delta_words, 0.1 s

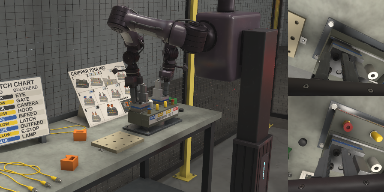R 122 516 2046, -8 100 2, -23 0 -97, 20. L -39 517 1901, 8 100 -2, 30 0 95, 20. Base. Camera 657, 0 25 97, 100 -1 0

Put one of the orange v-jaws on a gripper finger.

R up 8 L up 9 tipaway 0 open 40 B500500500
